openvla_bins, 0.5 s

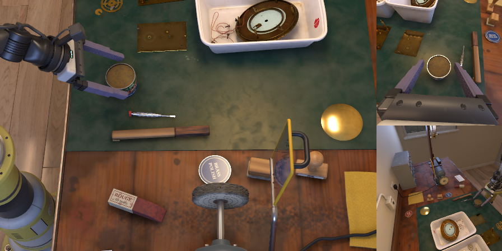R -143 -104 1270, 74 19 64, 13 90 -42, 80. Camera 1146, -5 -42 -91

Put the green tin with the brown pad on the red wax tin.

119 114 95 127 124 130 255
